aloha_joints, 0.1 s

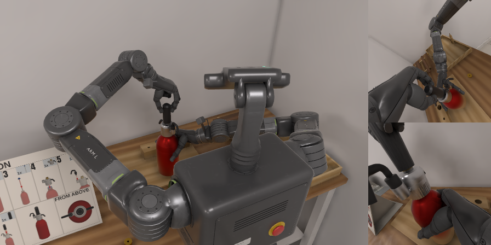R joints 60 45 -83 109 44 -20 91, 455 2 121, -11 83 -55, 99 14 0, 90, tips 14 -2 125, 21 108 122, 4 98 127, -13 99 123, -28 99 105. L joints 101 24 -82 82 118 -73 -36, 460 -6 314, 1 1 -100, 8 100 1, 21, tips 16 -28 124, 24 -64 126, 6 -64 125, -10 -42 56, -22 -42 51. Torso joints 362. Base. Camera -443 359 1002, 71 -34 -61, -43 -90 1
[1.757, 0.421, -1.439, 1.436, 2.062, -1.266, -0.623, 0.22, 0.016, -0.028, 0.124, 0.024, -0.064, 0.126, 0.006, -0.064, 0.125, -0.010, -0.042, 0.056, -0.022, -0.042, 0.051, 1.048, 0.788, -1.450, 1.896, 0.771, -0.352, 1.593, 0.94, 0.014, -0.002, 0.125, 0.021, 0.108, 0.122, 0.004, 0.098, 0.127, -0.013, 0.099, 0.123, -0.028, 0.099, 0.105, 0.362, 0.000, 0.000, 0.000]

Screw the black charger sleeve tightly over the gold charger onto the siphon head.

[1.704, 0.258, -1.358, 1.146, 2.179, -1.606, -1.166, 0.06, 0.017, -0.050, 0.117, 0.022, -0.052, 0.122, 0.006, -0.056, 0.121, -0.011, -0.042, 0.057, -0.022, -0.042, 0.051, 1.058, 0.786, -1.460, 1.894, 0.786, -0.357, 1.590, 0.79, 0.015, 0.025, 0.127, 0.021, 0.100, 0.125, 0.004, 0.080, 0.126, -0.013, 0.092, 0.124, -0.028, 0.099, 0.105, 0.363, 0.000, 0.000, 0.000]
